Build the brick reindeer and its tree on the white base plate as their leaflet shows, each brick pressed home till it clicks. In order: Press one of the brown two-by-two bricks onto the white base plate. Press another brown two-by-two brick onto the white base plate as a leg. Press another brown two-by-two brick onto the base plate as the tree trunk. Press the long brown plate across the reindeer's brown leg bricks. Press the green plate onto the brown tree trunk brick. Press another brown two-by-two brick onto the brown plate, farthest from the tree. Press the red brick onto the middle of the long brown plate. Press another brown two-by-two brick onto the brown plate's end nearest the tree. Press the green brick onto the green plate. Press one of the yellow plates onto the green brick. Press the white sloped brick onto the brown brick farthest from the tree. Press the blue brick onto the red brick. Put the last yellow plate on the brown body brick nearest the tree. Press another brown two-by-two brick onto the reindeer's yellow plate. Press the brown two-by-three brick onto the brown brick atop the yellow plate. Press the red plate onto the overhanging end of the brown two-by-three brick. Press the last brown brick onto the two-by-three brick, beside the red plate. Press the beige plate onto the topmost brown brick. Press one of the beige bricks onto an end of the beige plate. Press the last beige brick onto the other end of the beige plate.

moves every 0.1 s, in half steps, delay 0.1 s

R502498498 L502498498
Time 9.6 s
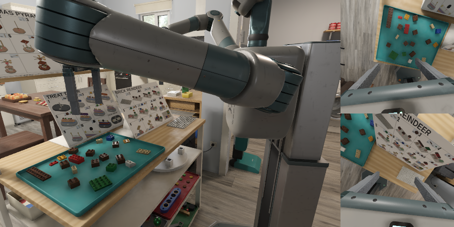C518 R491544536500600500515500599128e567456568 L431547409500600500515500599128e465493333

B500500497
B499499490
L502498498 B497499480
B496498470
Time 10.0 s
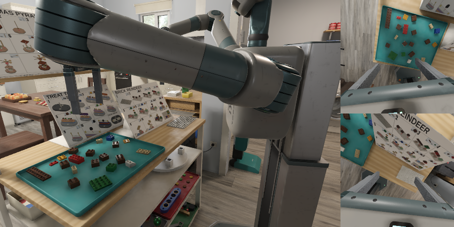C518 R493544538500600500517500599128e569456568 L431548412501600500517500599128e464493334

B495498460
B494497450
B493496442
B492496435
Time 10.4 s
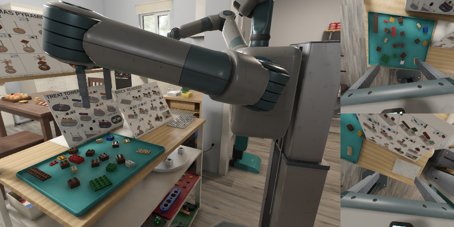C518 R510544550500600500529500596128e587456570 L433547433500600500529500596128e457493349

B491496429
B490496423
B489495419
B489495416
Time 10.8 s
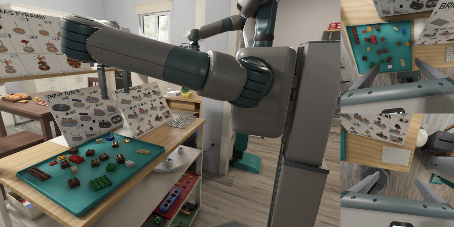C518 R542544565500600500548500588128e621456569 L443547466501600500548500588128e449493378

B489495415
B489496415
B489496417
B490496419
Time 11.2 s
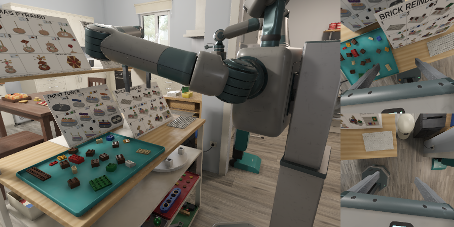C518 R583545573500600499568501573128e660456558 L463547501500600499568500573128e447493414

B491495423
B491496428
B492496435
B493497443
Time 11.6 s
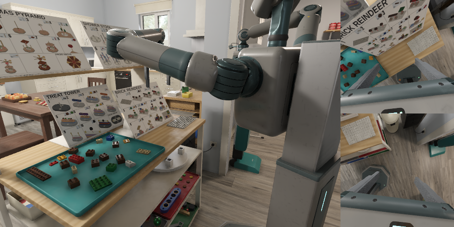C518 R620545572500600499582501557128e692456540 L487547528500600499582500557128e453493447

B494497451
B495498460
B496498469
B498498480
